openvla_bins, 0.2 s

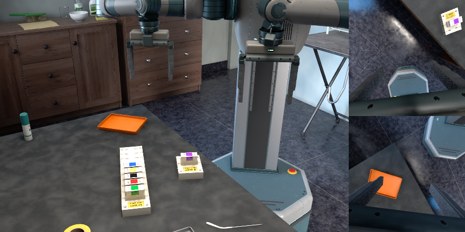R -83 -144 1326, 1 90 44, 99 5 -13, 128. L 266 -52 1075, 1 90 44, -99 -5 13, 128. Camera 614, -1 -90 -44

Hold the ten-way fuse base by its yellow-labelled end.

128 138 133 128 128 128 255 129 138 133 128 128 128 255
